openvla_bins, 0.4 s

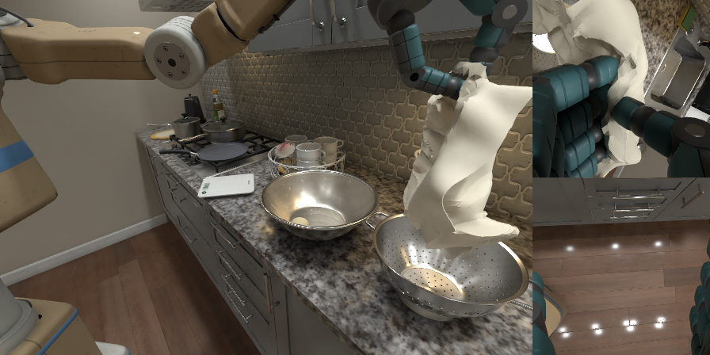R 31 267 92, 49 70 52, 51 25 -82, 156, tips 0 -96 181, 43 93 184, 14 93 184, -14 93 184, -43 93 184. L 264 -134 326, 59 79 16, 72 -43 -54, 0, tips 0 5 174, 43 -13 182, 14 -13 182, -14 -13 182, -43 -13 182. Camera 479, -8 -90 -44

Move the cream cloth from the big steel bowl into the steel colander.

128 128 128 128 128 128 255 128 128 128 128 128 128 128 128 128 128 128 128 128 128 128 140 170 140 128 129 128 0 128 128 128 128 128 128 128 128 128 128 128 128 128 128 128
